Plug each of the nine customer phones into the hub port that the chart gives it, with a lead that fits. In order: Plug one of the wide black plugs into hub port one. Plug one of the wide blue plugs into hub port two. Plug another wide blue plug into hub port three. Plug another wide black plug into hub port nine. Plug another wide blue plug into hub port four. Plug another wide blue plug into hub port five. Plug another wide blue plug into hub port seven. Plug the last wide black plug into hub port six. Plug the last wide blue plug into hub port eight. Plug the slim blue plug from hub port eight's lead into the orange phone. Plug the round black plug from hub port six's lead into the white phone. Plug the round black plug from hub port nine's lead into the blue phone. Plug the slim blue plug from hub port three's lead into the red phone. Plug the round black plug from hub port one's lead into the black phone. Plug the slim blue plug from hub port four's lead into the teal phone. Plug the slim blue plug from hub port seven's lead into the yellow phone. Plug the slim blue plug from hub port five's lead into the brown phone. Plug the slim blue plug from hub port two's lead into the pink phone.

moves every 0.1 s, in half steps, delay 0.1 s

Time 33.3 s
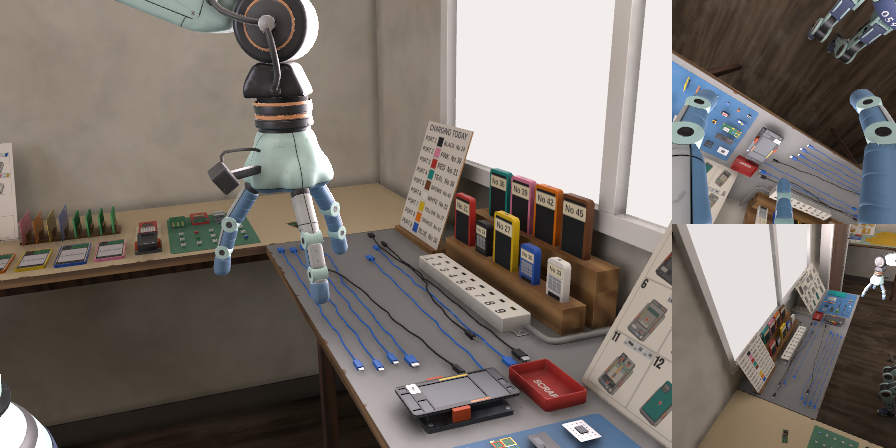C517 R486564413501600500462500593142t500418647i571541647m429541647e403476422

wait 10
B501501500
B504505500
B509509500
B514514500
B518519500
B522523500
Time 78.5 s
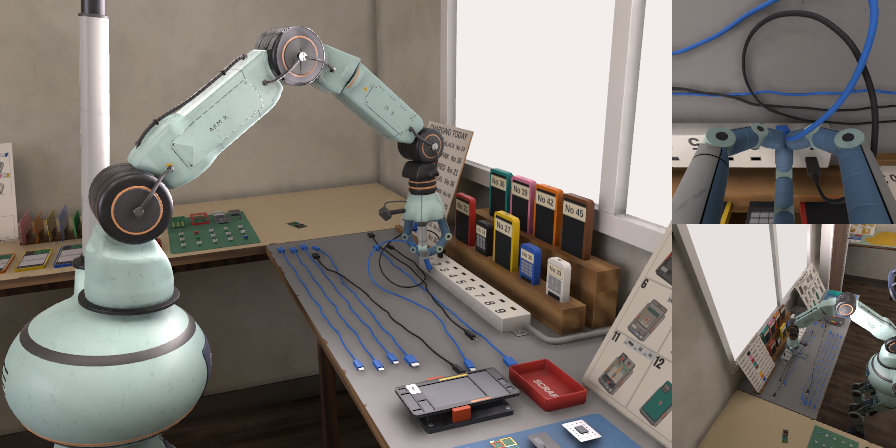C517 R545622574508600503523496597001t500493633i507507634m492504631e479511537

R511496503509500466500
R511498503508500473500m500500499
R505498502
R500496500499500503500
R497490499495500516500
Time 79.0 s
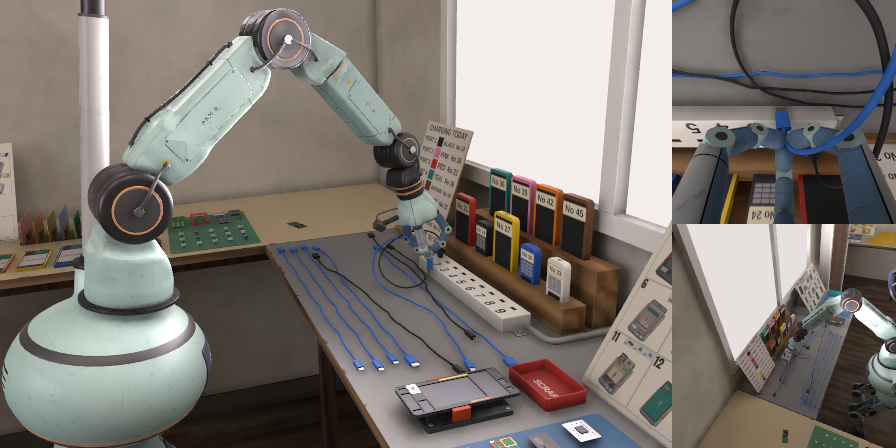C517 R548621574529595509521485597001t500493634i507507634m492505630e473504535

R496482497492500527500t500505497i495494495m501499500
R505472502494500531500i494494494m502499499
R517468507496500530500t500506496i493493494m503498499
R532478512499498528500t500506496m503498498
R543492516503498526500i492493493m504498497
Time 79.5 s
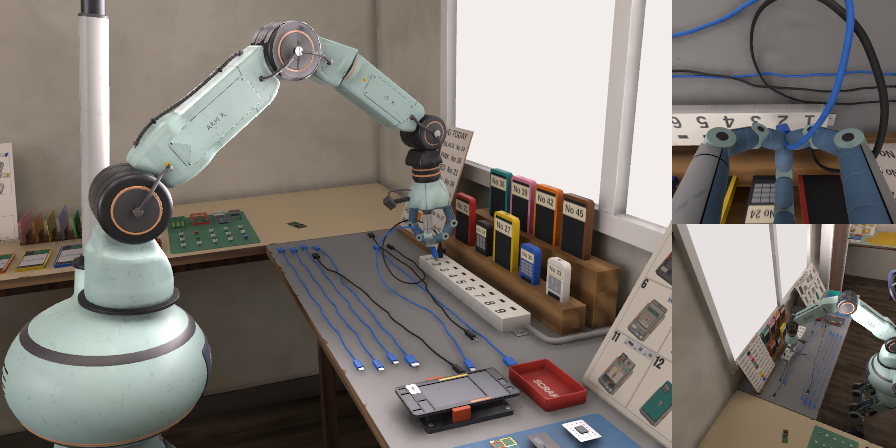C517 R549614575506600504523495597000t500493633i506507634m493504631e478509535

R539500513503500519500t500507496
R528500510504500512500i492493493
R512500505503500505500t500506496i493493494m503498498
Rt500504498i495494496m501499500
Rt500503498i496495496m500499500
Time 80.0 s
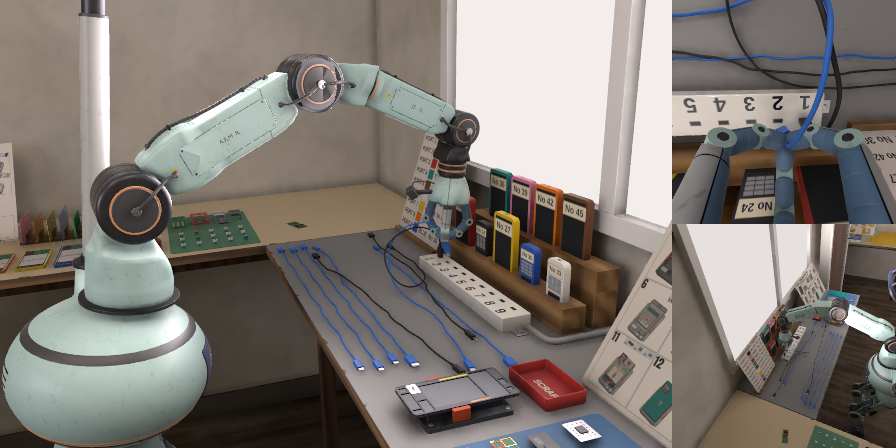C517 R556614578493600506523496597000t500494633i506507634m493505631e487523537

R502500499
hold
hold
hold
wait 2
R498500501500508500500
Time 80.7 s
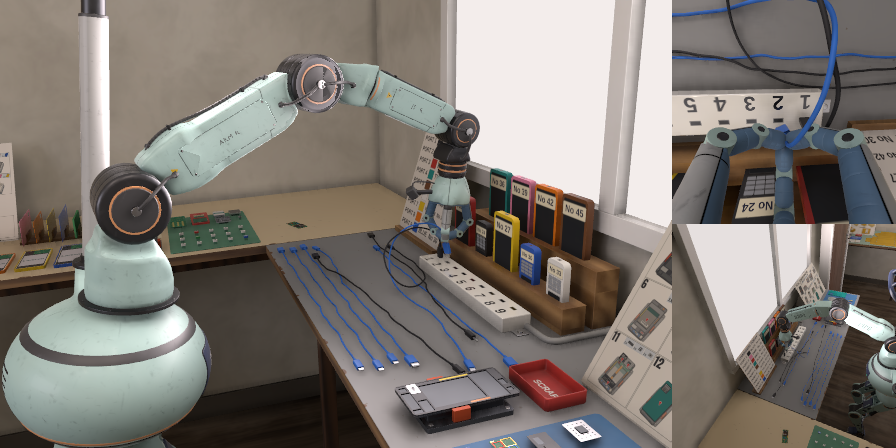C517 R556614578493600506523496597000t500494633i506507634m492505631e487523537

R498500501500520500500
R498500501500526500500
R498502501500530500500
R498502501500532500500
R499502503500532500500
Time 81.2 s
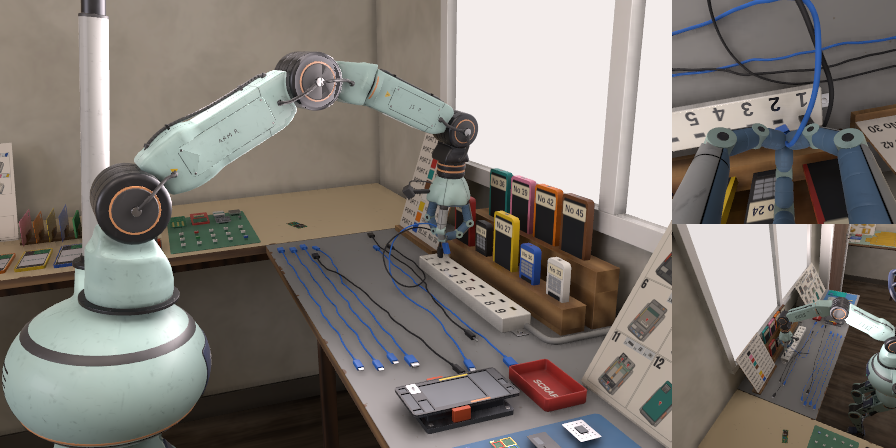C517 R556614578494600507541496591000t500494633i506507634m492505631e486522537

R498500501500532500500
R498502501500532500500
R498502501500528500500
R498500501500522500500
R500500500500514500500
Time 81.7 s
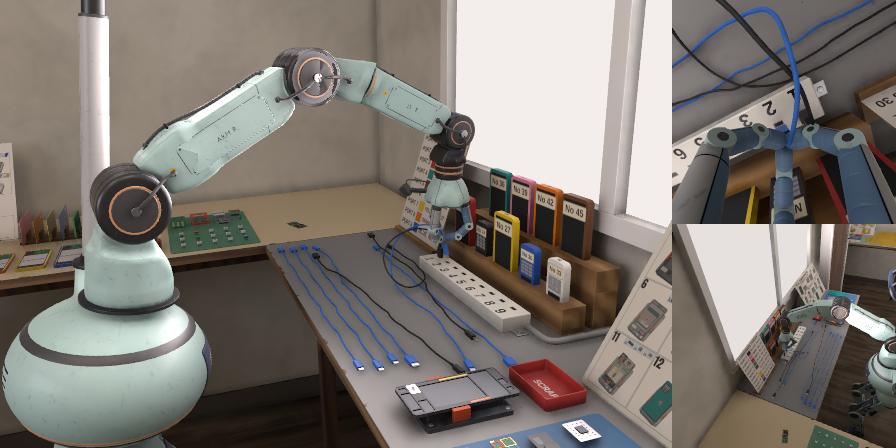C517 R556614578496600509566496575000t500494633i506507634m492505631e485520536

hold
hold
hold
hold
hold
R500502500500490500500
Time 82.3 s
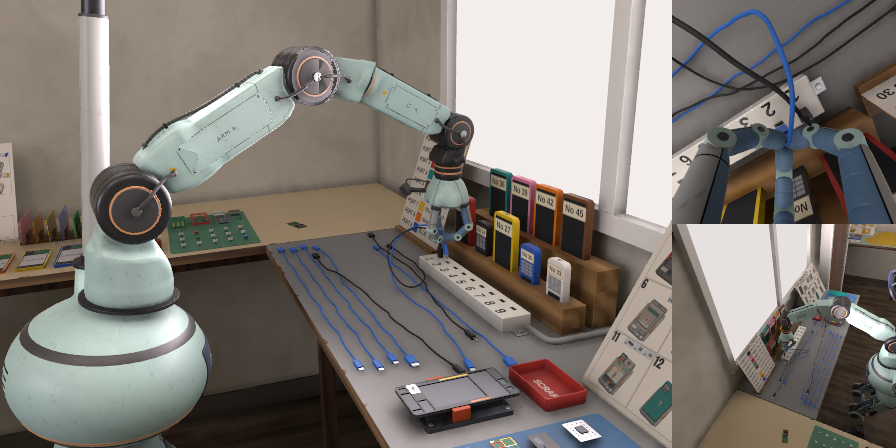C517 R556615578497600509570496571000t500494633i506507634m492505631e485520536

R502504499500478500500
R501504497500474500500
R501504497500478500500
R501506497500486500500
R501506497
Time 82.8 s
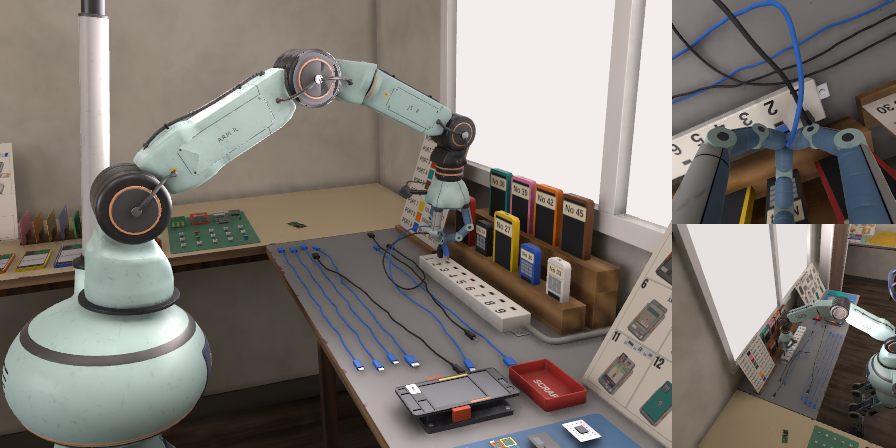C517 R556615578496600508557495582000t500494633i506507634m492505631e486521536

R500506500
R500508500
R500508500
R500506500
R504506500t500504497i495494496m501499499
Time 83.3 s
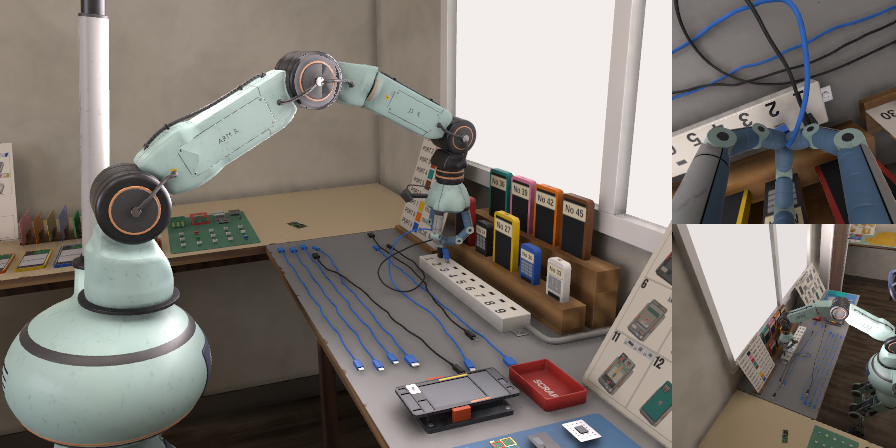C517 R556617578495600508555495583000t500494633i506506634m492505631e486522536

R508506498t500505497i494494495m502499499
R511506494
R509506495t500506496i493493494m503498498
R505510497i492493494m504497498
R502514499t500507496i491492493m505497497
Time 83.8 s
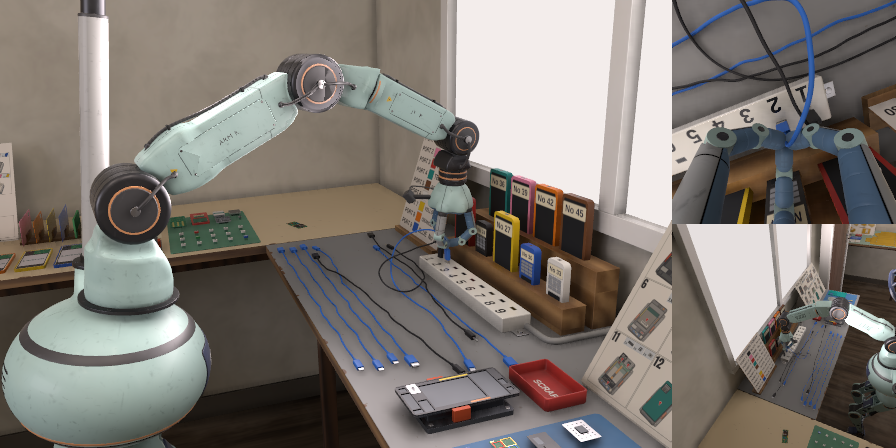C517 R557617577496600509555495583000t500494633i506506634m492505631e487523536

hold
Rt500507496
R501510502
hold
hold
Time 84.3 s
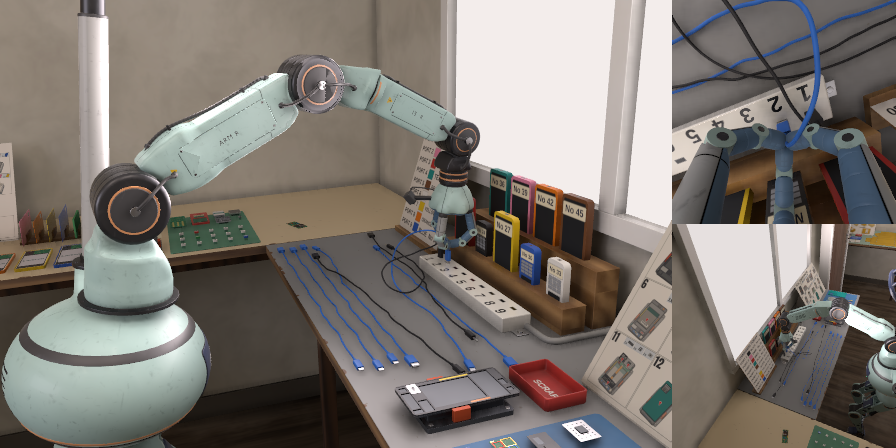C517 R558618577496600509556495583000t500494633i506507633m493504631e488523536

R500516500
R500520500
R501524502
R501526502
R501520502t500505497i494494495m502499498
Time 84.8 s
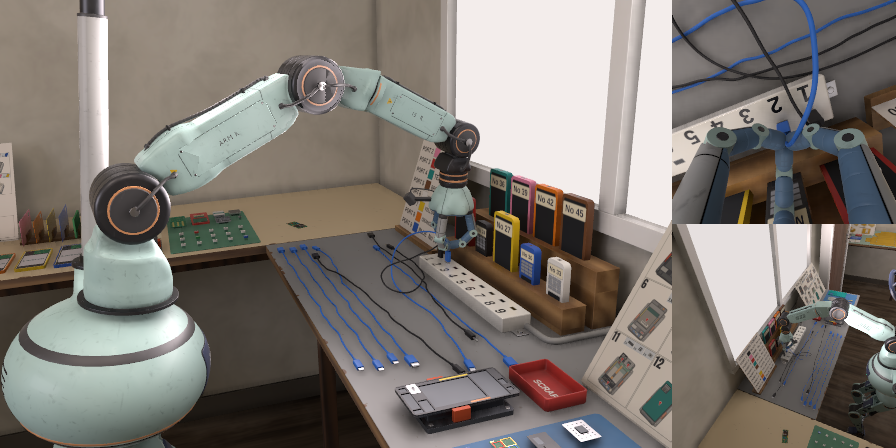C517 R558619577496600509556495583000t500494633i506507633m493504631e488524536

hold
Rt500506497i493493495m504498498
R501518502t500507496i492492494m504497497
hold
hold
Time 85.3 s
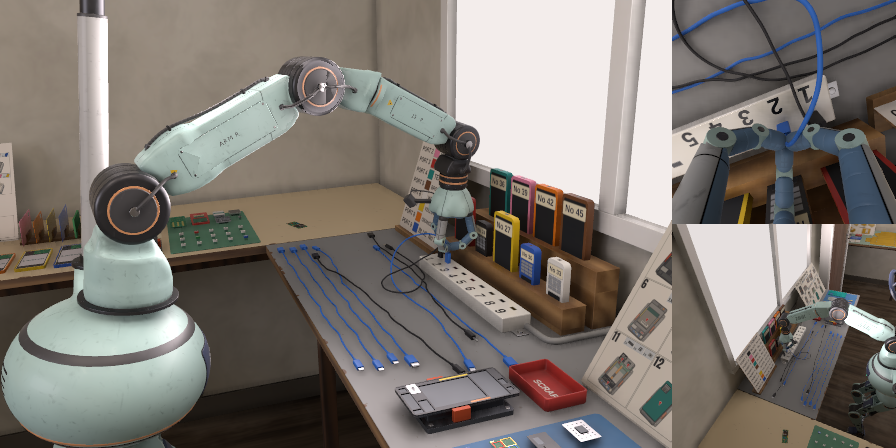C517 R558620577496600509556495583000t500494632i506507632m493505630e488524536

hold
hold
hold
hold
hold
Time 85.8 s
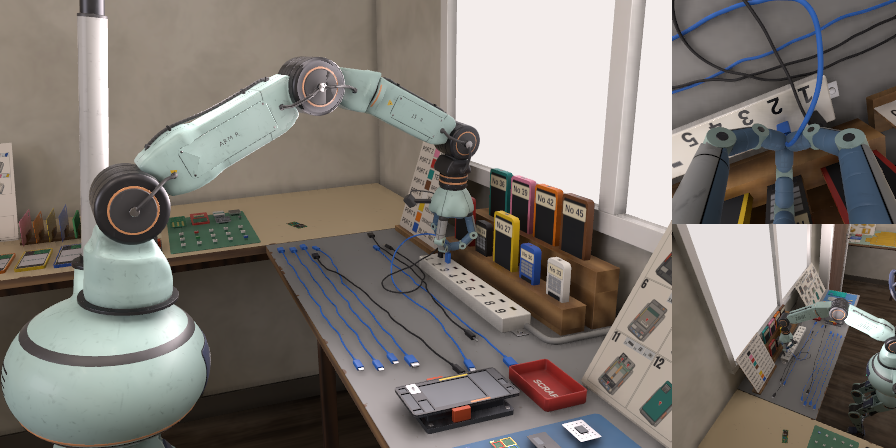C517 R558620577496600509556495583000t500494632i506507632m493505630e488524536

hold
hold
hold
hold
hold
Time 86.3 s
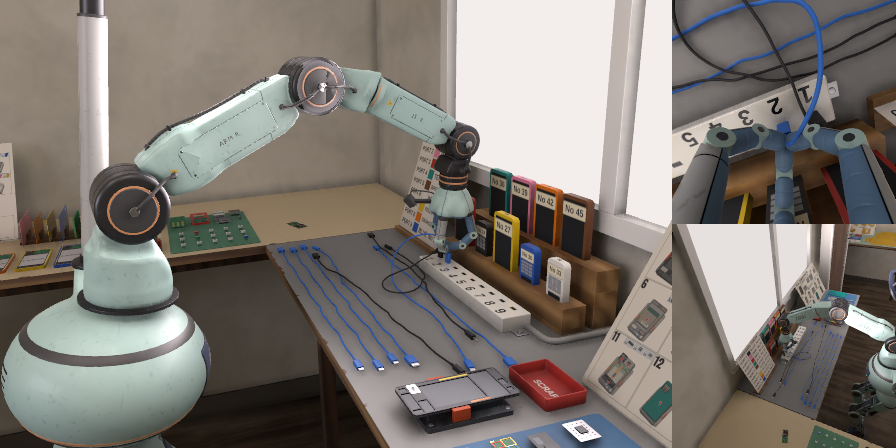C517 R558620577496600509556495583000t500494632i506507632m493505630e488524536

hold
hold
hold
R501508502
R501498502t500506497i492492495m504497498
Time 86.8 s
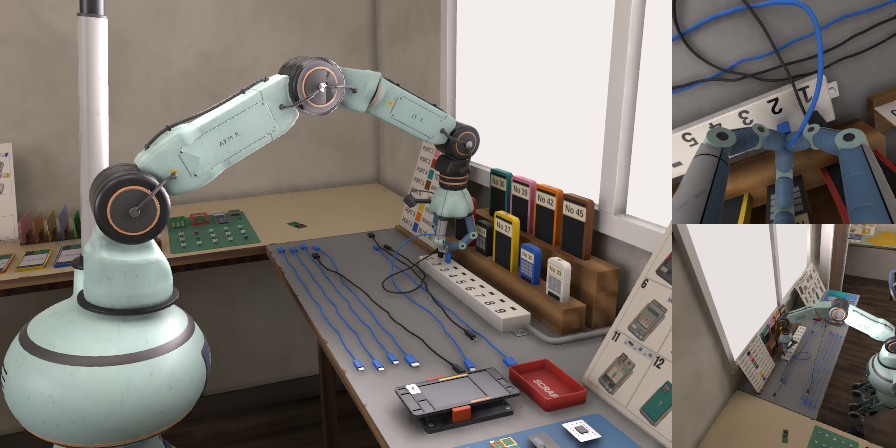C517 R558620577496600509556495583000t500494632i506507632m493505630e488524536

Rt500502498i496494496m502499499
R501500502t500495499i503499498m497502501
Rt500491500i508502499m494504502
Rt500491500i508503500m493504502
Rt500493500i507504501
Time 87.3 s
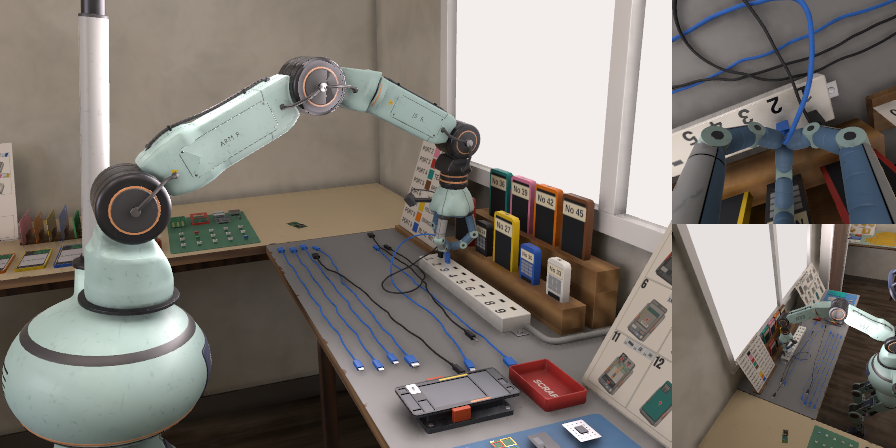C517 R558619577496600508556495583006t500489632i509505632m490506631e488524536

Rt500498500i506504501
Ri504503501
Ri503503501
Ri501502501
hold
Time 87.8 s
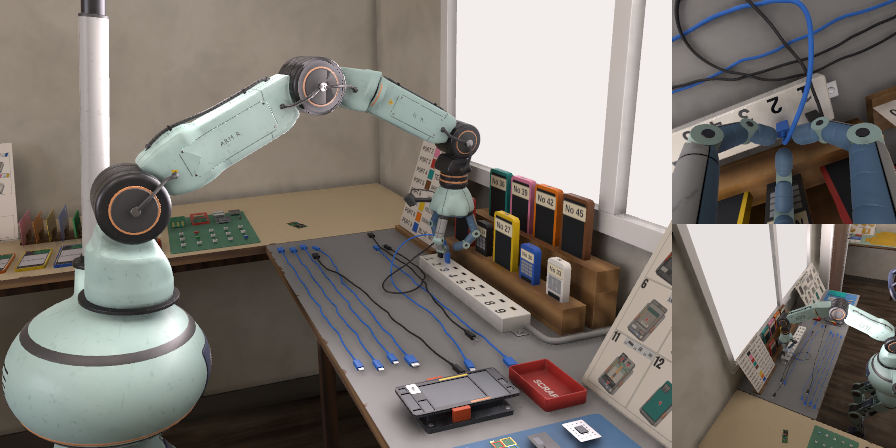C517 R558619577496600508555495583018t500483633i517508632m485508633e488524536

Ri500502501
Ri499502501
R500498500
R500484500i498502501
R500466500500502500500
R495440498500504500500i499499500
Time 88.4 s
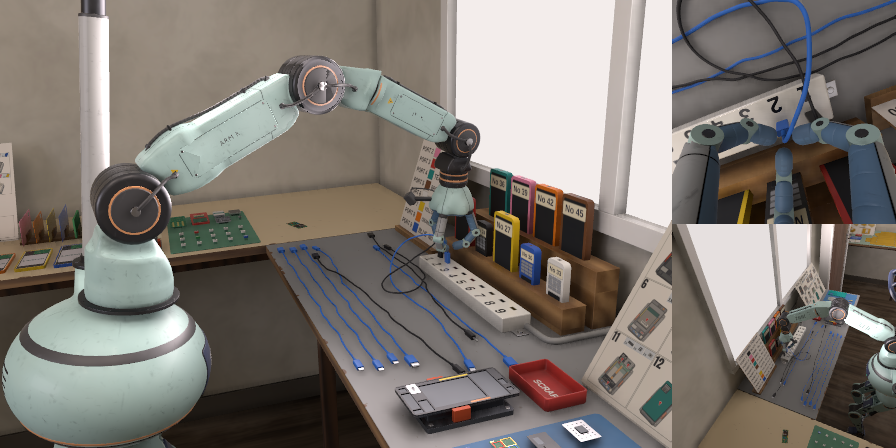C517 R558618577496600508555495583018t500483633i515510633m485508633e488523536

R487420498499506498500
R470418491499510498500
R450432484497516499500
R437454472496522497500
R434476458495528496500i500499499
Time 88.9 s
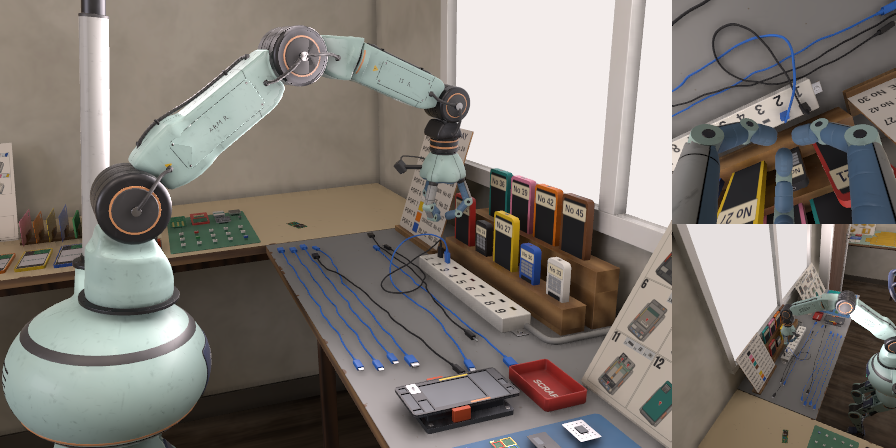C517 R551599575498600508562495578018t500483633i515509633m485508633e479509533

R457492437495530496500
R489500420495530496500
R511504407494530497500
R523506399492530498500
R526506397493530495500
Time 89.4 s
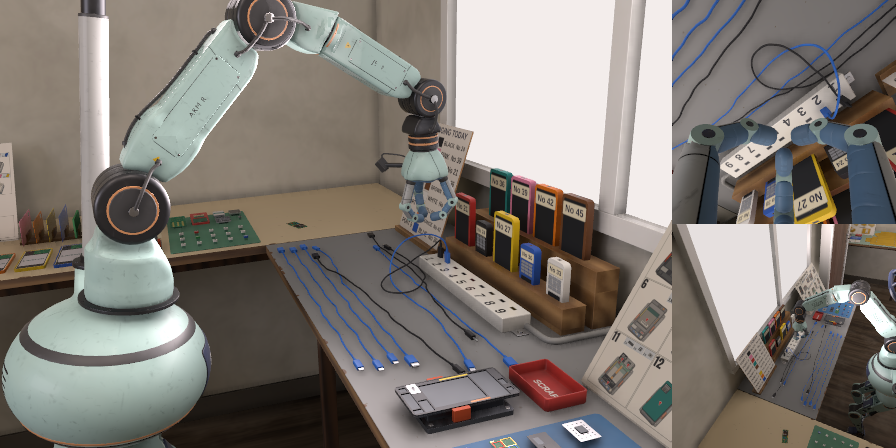C517 R544596556504600504581494558017t500483633i515508632m485508633e469495524

R528506396493530495500
R527506399494530497500
R528506401493530495500
R529506398493530495500
R527506399493530495500
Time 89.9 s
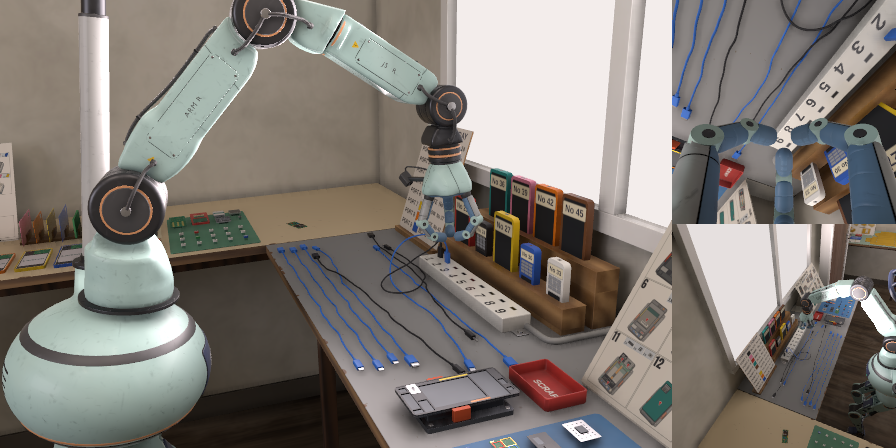C517 R552598527508600496594493532017t500483633i515508632m485508633e471495515

R527506399493530495500
R527510399494530497500
R525522403492530498500
R523536412491530496500
R524554421491530496500
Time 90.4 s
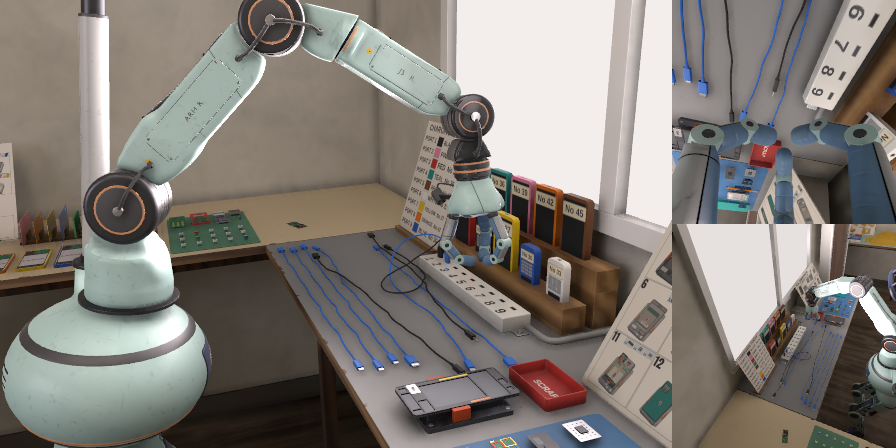C517 R559601499509599488600491505017t500483633i515508632m485508633e477498506

R521570430492528498500
R516578441493526499500
R513576452495522498500
R509558470495514498500
R504540486
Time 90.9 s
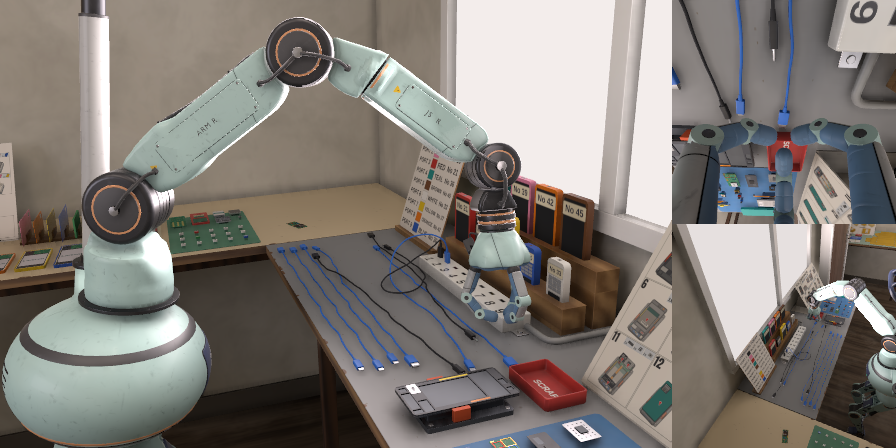C517 R565619481506598480597490480017t500483633i515508632m485508633e488511500

R501520497
hold
R500500500
hold
R500502500500502500500
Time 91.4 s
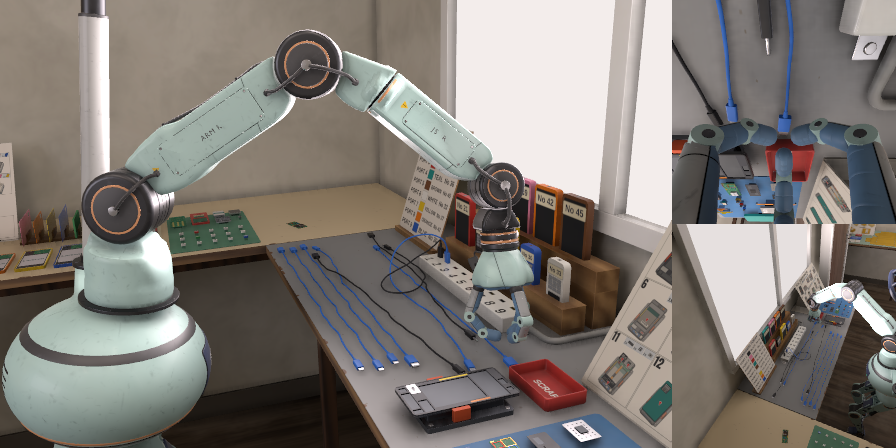C517 R565625479506597478597489477017t500483633i515508632m485508633e490514499

R502516504500510500500
R505530504500514500500
R504538503500512500500
R503536501500508500500
R500526500
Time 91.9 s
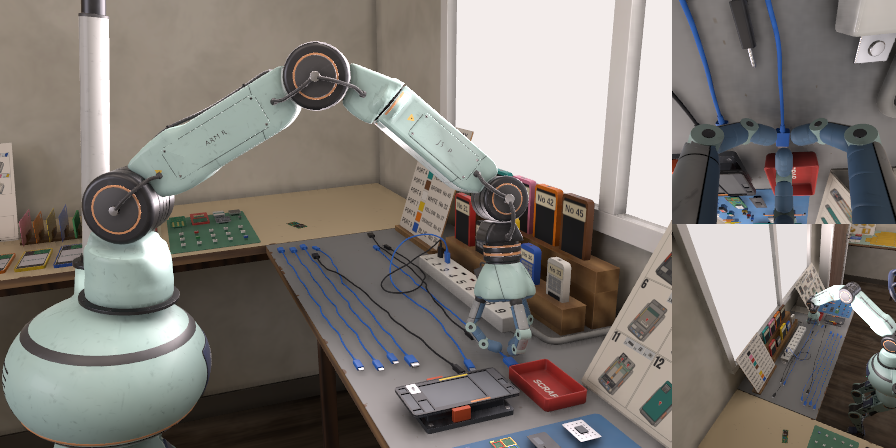C517 R566631479504597478594489469017t500483633i515508632m485508633e493518499

R500516500
hold
R498506501
hold
Rm501500502
Rt500505500i496498500m503498502
R500510500
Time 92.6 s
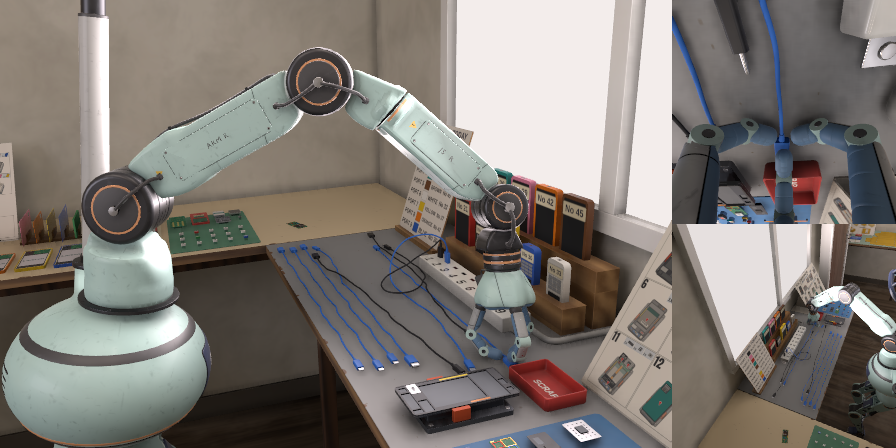C517 R566634479504597478594489468017t500484633i515508632m485508631e494521499

R500512500t500505500i496498500m503498501
Rt500500499i496498500m503498501
Rt500499499i496498500
Ri496498500m503499502
Ri496498500
R496508502i500500499
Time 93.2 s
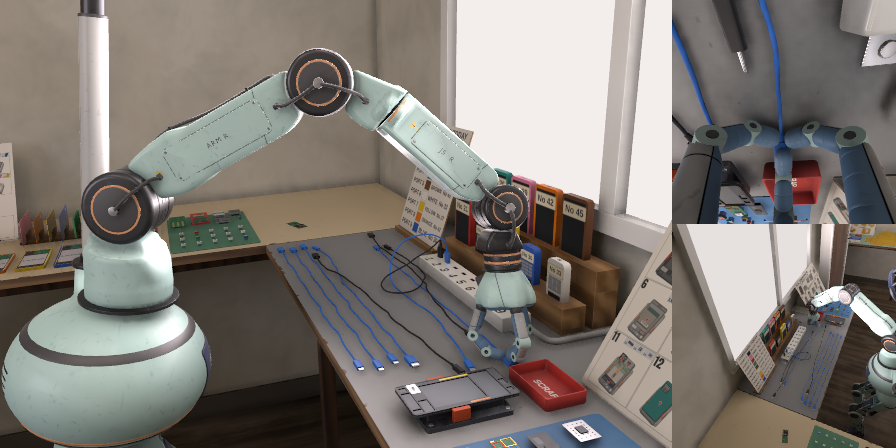C517 R566634479504597478594488468008t500486632i508505633m488506630e494521499

Ri499499499m498502502
R498506501t500502499i496497497m501500501
R498504501t500504498i493496495m503498499
R498498501t500505497i492495494m505497498
R498488501
R500472500t500504498i495496496m502499500
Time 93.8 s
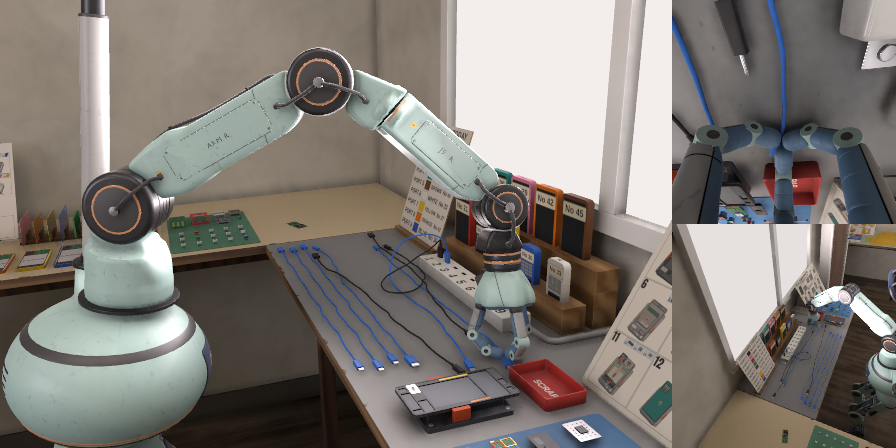C517 R566633480504597478594489468003t500488631i505504632m491505629e494521499

R499460498t500503499i496497497m501500501
R499456498
R500462500i495496497
R501478502t500503499
R500494500
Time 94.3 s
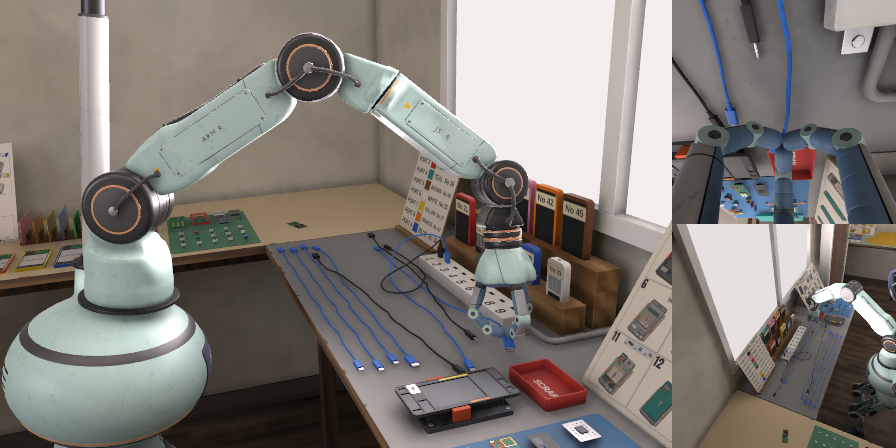C517 R566623479504597478594489468002t500489632i505504633m492505630e491515499

hold
R500500500m502499499
hold
R500498500
R500484496
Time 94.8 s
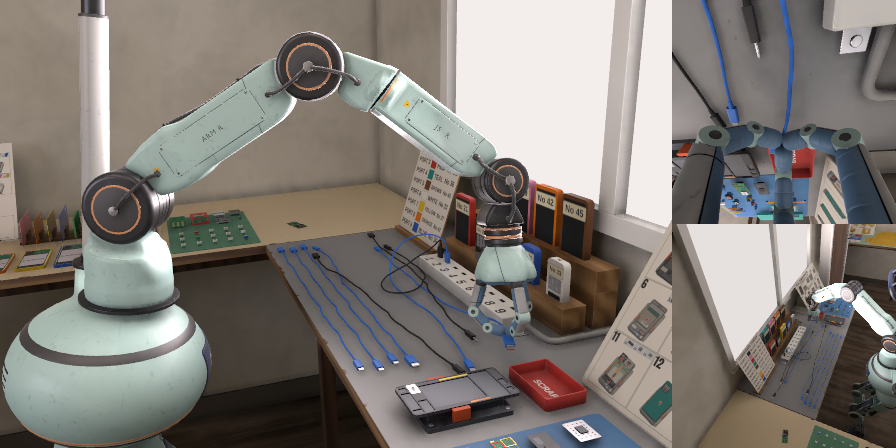C517 R566623479504597478594489468002t500489632i505504633m491504630e490515499

R499464489
R497440481
R493424479500496500500
R490432494504490503500
R487450514505482504500
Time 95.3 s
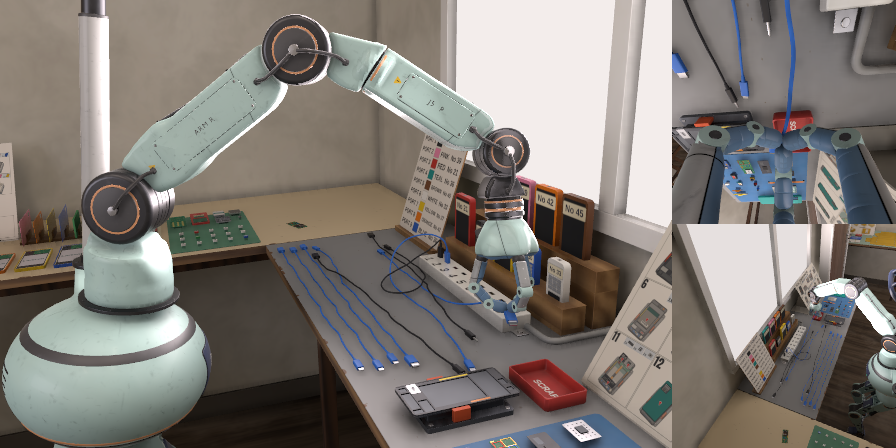C517 R565609476505598479595489470002t500489632i505504633m491504630e486509498

R485470531507472505500
R483480543508466507500
R481486549508466507500t500504498i494495495m503499499
R483488548510466506500
R483486548510466506500
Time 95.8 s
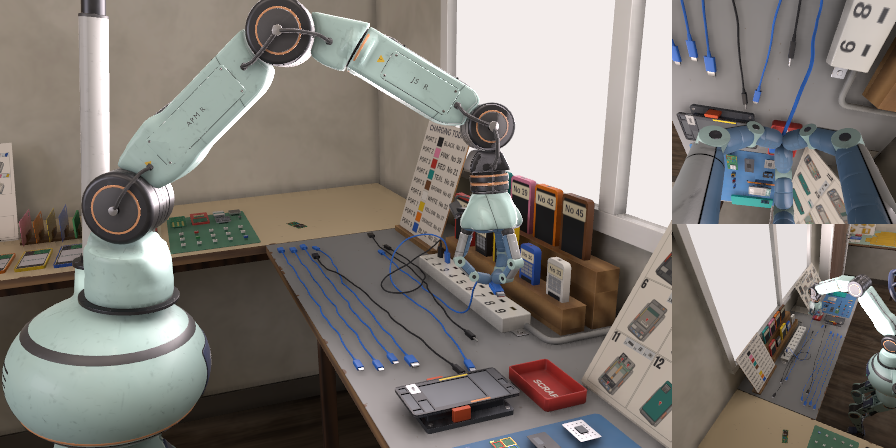C517 R560602486505599486600495498002t500489632i505504633m492504630e480502501

R481486549510464506500
R481486549510464506500
R483488548510466506500
R483488548509466509500
R483490548509466509500
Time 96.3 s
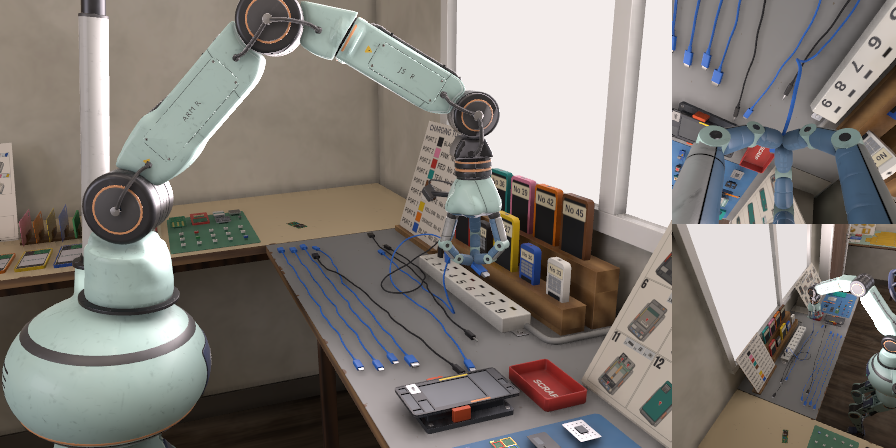C517 R555598500502600496595499531001t500489632i505504633m492504630e476497504

R486496551507466508500
R491502550507464508500
R493506549506464511500
R494508551504466512500
R496508552503466510500
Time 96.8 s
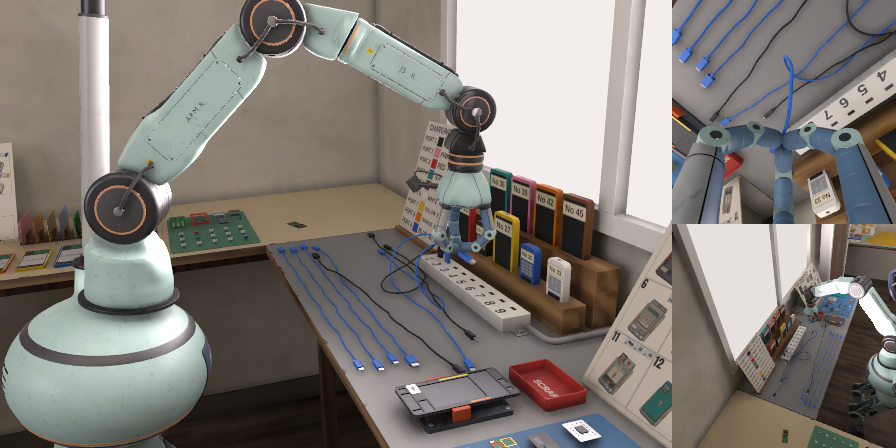C517 R551598514494600501579504561001t500489632i505504633m492504630e476498508

R496510552504464512500
R495510550504466512500
R494510551503466510500
R493514554503466510500
R490518558503466510500
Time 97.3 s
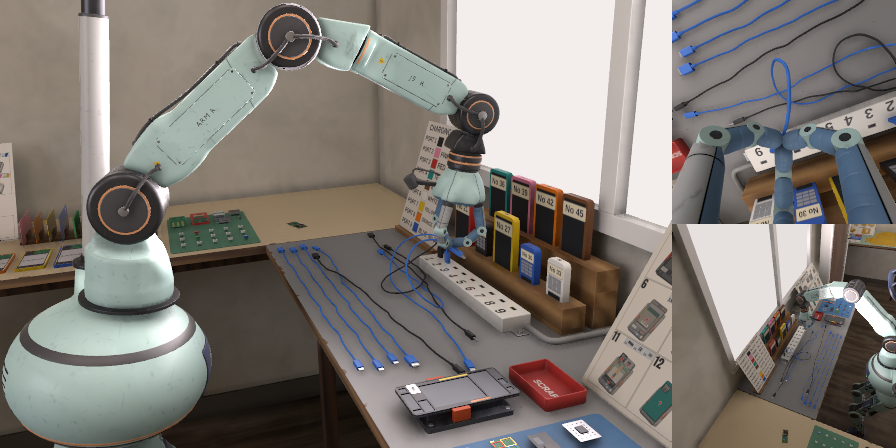C517 R549601528484599500554509583001t500489632i505504633m492504630e480503514

R484532563501464511500
R478544569501466511500
R472550574500472509500
R468548576498478505500
R468546579499486503500
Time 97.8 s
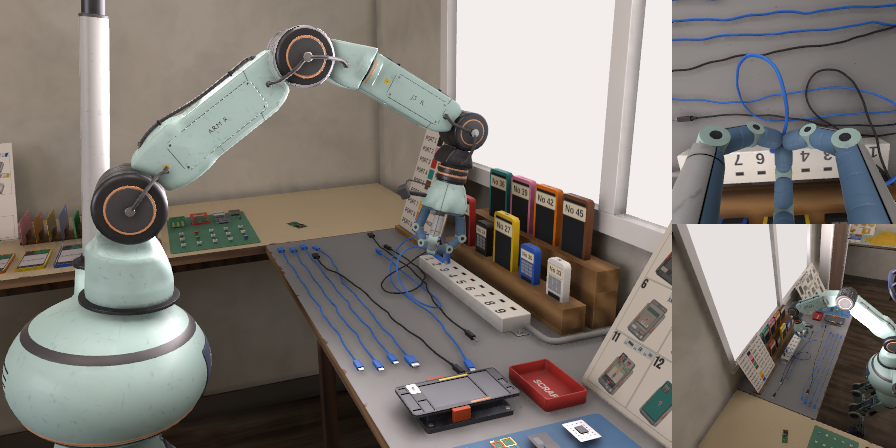C517 R543611547476597494526512596001t500489632i505504633m492504630e484511524

R474542573
R488544554501500502500
R505542534501500502500
R516536517502500499500
R521524509502500495500
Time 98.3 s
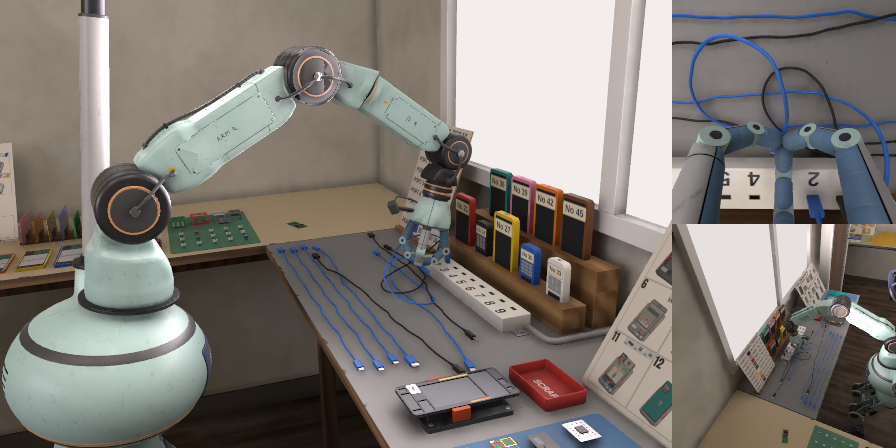C517 R540623562474596492521513597001t500489632i505504633m492504630e486520534

R519504506504500486500
R518490504506500481500
R518484504507500476500
R519484506509500470500t500503498i495496496m501500499
R516488505511500465500t500502499i496496497m501500500
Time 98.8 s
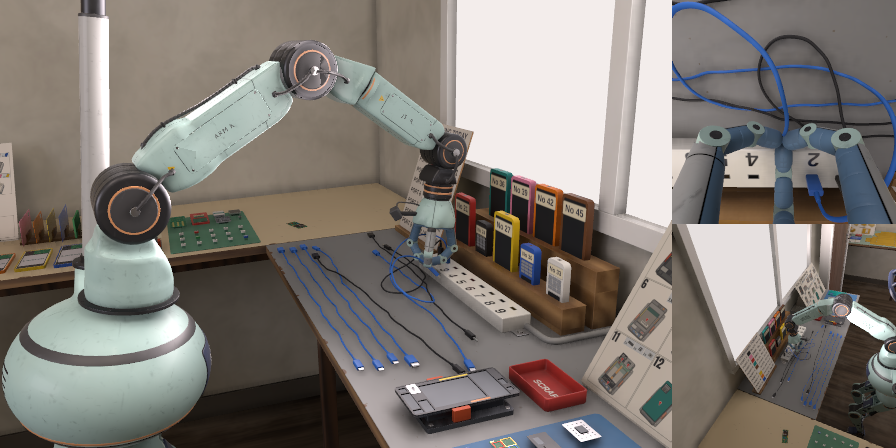C517 R545623564490599497523505597002t500489632i505504633m492504631e485517534

R514492504511500465500
R511494503511500465500t500503498i495496496
R511496503511500465500
R511498503508500468500t500503498
R509498504507500476500
